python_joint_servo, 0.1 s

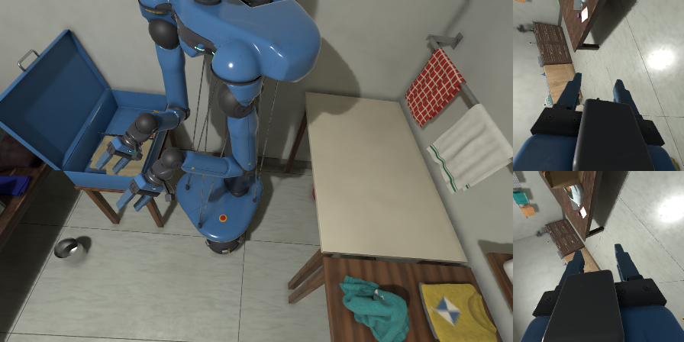R joints -43 -3 133 -34 -85 122, 471 -24 406, 82 -1 -57, -57 0 -82, 58. L joints -13 -15 143 -11 -75 -80, 472 167 406, 82 -1 -57, -57 0 -82, 60. Torso joints 561. Base. Camera 447 700 1215, -42 -40 -81, -78 62 10
right.servo_j([-0.744, -0.060, 2.323, -0.596, -1.477, 2.122])
right.gripper.move(0.058)
left.servo_j([-0.228, -0.258, 2.504, -0.187, -1.302, -1.391])
left.gripper.move(0.060)
torso.move(0.561)
base.move(0.000, 0.000, 0.000)

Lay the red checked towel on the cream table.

right.servo_j([-0.741, -0.064, 2.326, -0.592, -1.474, 2.122])
left.servo_j([-0.235, -0.256, 2.503, -0.195, -1.304, -1.387])
base.move(-0.003, 0.010, 0.057)
